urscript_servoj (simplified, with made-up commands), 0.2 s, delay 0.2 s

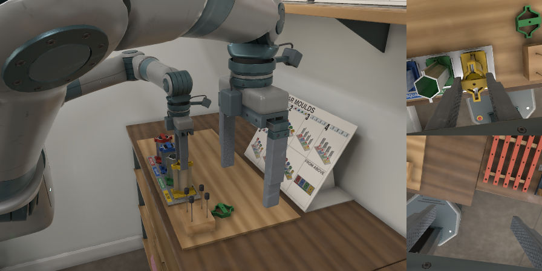R joints -14 132 28 116 -50 79 -142, 454 -362 342, 0 0 -100, 0 -100 0, 128. L joints 94 32 -90 118 94 -90 81, 507 104 132, 0 0 -100, -9 -100 0, 40. Torso joints 668. Base. Camera 187 -776 638, 38 83 -41, 91 -42 -2
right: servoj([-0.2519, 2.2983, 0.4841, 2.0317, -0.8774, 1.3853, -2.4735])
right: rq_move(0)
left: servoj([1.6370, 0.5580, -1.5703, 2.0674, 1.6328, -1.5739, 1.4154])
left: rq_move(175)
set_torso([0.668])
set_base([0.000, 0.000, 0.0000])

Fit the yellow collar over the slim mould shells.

left: servoj([1.6134, 0.5569, -1.5837, 2.0704, 1.6040, -1.5603, 1.4186])
left: rq_move(193)
